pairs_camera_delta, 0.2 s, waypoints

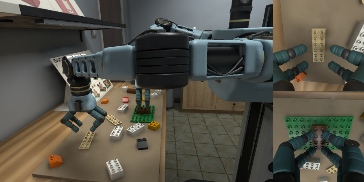R 31 58 748, 4 95 32, -14 32 -94, 12, tips 19 -14 130, 19 14 130, -19 13 130, -19 -13 130. L -170 133 575, 4 95 32, 100 -3 -3, 38, tips 19 27 111, 19 -27 112, -19 -27 112, -19 27 112. Base. Camera 1157, -4 -95 -32

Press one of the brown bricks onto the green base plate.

R: position x=+0 y=+2 z=+1 grip=-12 thumb thumb_x=+0 thumb_y=+10 thumb_z=-3 index index_x=+0 index_y=-15 index_z=-6 middle middle_x=+0 middle_y=-15 middle_z=-7 ring ring_x=+0 ring_y=+14 ring_z=-7 | L: position x=+0 y=+0 z=+0 grip=-1 thumb thumb_x=+0 thumb_y=+0 thumb_z=+0 index index_x=+0 index_y=+0 index_z=+0 middle middle_x=+0 middle_y=+0 middle_z=+0 ring ring_x=+0 ring_y=+0 ring_z=-1 | base forward=+0 left=+0 turn_left=+0.0
